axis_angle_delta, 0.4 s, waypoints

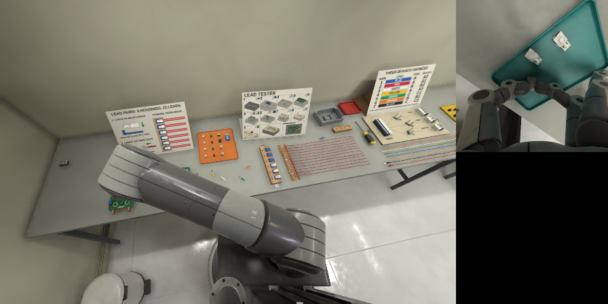R 356 431 18, 6 -4 -100, 84 -53 7, 7, tips 0 -16 158, 30 119 162, 0 14 160, -30 124 157. Base. Camera 9 157 987, 53 0 -85, 1 -100 0

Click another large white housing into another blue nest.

position: 0.0 -0.1 0.0; gripper: 0.0; thumb: 0.0 0.6 0.0; index: 0.0 0.6 -0.5; middle: 0.0 -0.7 0.0; ring: 0.0 0.0 0.1
base: 0.0 0.0 0.0
